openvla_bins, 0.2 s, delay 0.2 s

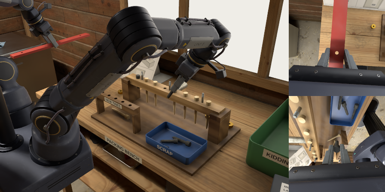R 106 -31 940, -42 64 65, -50 43 -75, 16. L -421 -241 1293, 33 63 70, 72 31 -62, 36. Base. Camera 1492, -4 -87 -48

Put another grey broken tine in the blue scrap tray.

133 167 130 131 124 131 19 128 128 127 128 128 128 55 128 128 128
